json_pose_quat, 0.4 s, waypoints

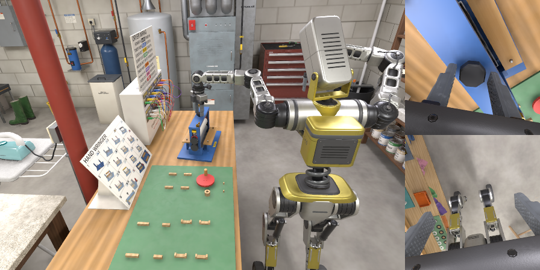R 395 -80 361, 0 0 -100, 0 -100 0, 110. L 397 540 222, 0 1 -100, -80 -60 0, 44. Base. Camera -899 391 833, 86 9 -50, 8 -100 -4
{"right": {"position": [0.395, -0.080, 0.361], "rotation": [0.000, -1.000, 0.000, 0.000], "gripper": 0.110}, "left": {"position": [0.397, 0.540, 0.222], "rotation": [0.003, -0.895, 0.447, 0.003], "gripper": 0.044}, "base": [0.000, 0.000, 0.000]}

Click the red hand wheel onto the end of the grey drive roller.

{"left": {"position": [0.396, 0.541, 0.238], "rotation": [0.005, -0.901, 0.433, 0.007]}}
